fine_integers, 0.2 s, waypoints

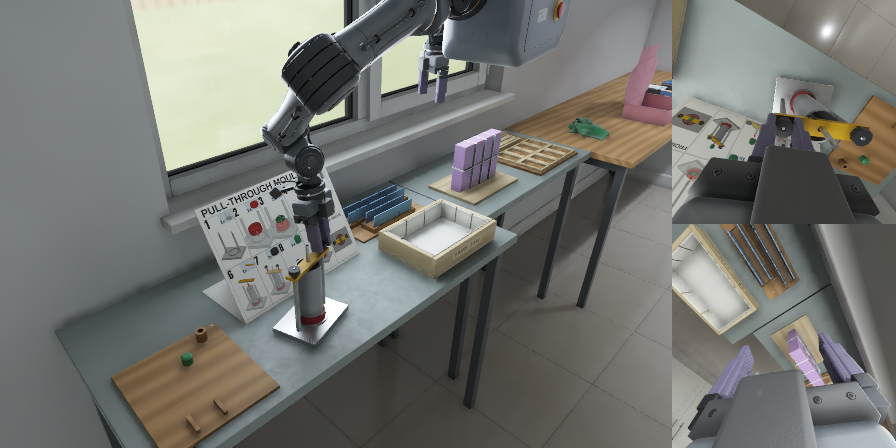R 289 -224 375, 0 0 -100, 86 -50 0, 94. L 200 423 186, -16 -2 -99, -13 99 0, 24. Base. Camera -437 1136 799, 55 -66 -51, -78 -63 -2
28915,-22401,37508,27225,15643,33,9400,19953,42275,18562,1969,-29712,159,2403,0,0,0

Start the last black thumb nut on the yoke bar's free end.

28946,-22366,37489,27229,15645,36,9400,19869,42314,18462,-5399,-29306,-446,1426,0,-2,-1
